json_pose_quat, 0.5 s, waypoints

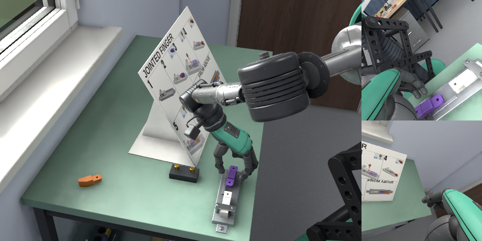R 357 73 400, 0 0 -100, 100 0 0, 96, tips 15 -12 123, 21 106 124, 4 106 125, -13 107 122, -28 104 102. L 232 402 41, -1 0 -100, 80 60 -1, 37, tips 15 -21 124, 24 -73 126, 6 -73 125, -10 -40 66, -21 -39 60. Base. Camera -305 963 779, 64 -47 -61, -58 -81 2
{"right": {"position": [0.357, 0.073, 0.400], "rotation": [0.001, 0.707, 0.707, -0.001], "gripper": 0.096, "thumb": [0.015, -0.012, 0.123], "index": [0.021, 0.106, 0.124], "middle": [0.004, 0.106, 0.125], "ring": [-0.013, 0.107, 0.122], "little": [-0.028, 0.104, 0.102]}, "left": {"position": [0.232, 0.402, 0.041], "rotation": [0.003, -0.445, -0.896, 0.003], "gripper": 0.037, "thumb": [0.015, -0.021, 0.124], "index": [0.024, -0.073, 0.126], "middle": [0.006, -0.073, 0.125], "ring": [-0.010, -0.040, 0.066], "little": [-0.021, -0.039, 0.060]}, "base": [0.000, 0.000, 0.000]}

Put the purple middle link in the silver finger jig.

{"left": {"position": [0.231, 0.402, 0.032], "rotation": [0.002, -0.444, -0.896, 0.002], "gripper": 0.032, "thumb": [0.015, -0.026, 0.124], "index": [0.024, -0.067, 0.126], "middle": [0.006, -0.068, 0.125]}}
